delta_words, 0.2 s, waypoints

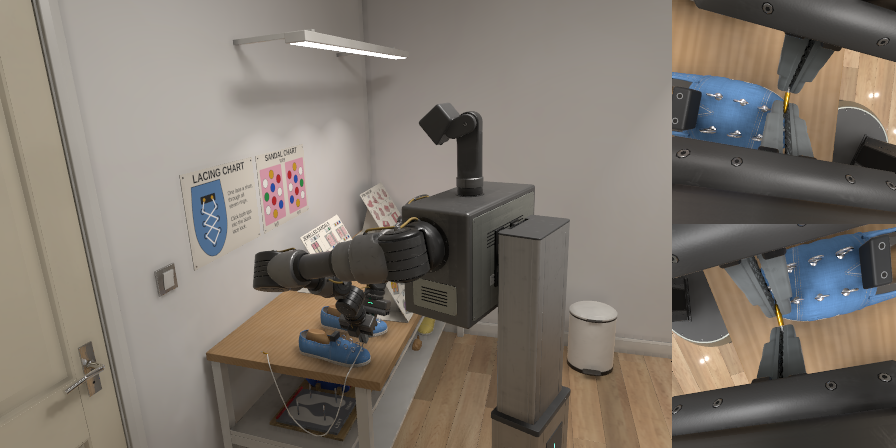R 53 773 1481, -22 95 -23, -88 -9 47, 2. L 34 773 1447, 17 87 47, 88 9 -47, 5. Base. Camera 852, -2 25 97, 100 7 0

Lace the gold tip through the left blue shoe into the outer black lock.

R right 0 close 2 L right 0 close 4
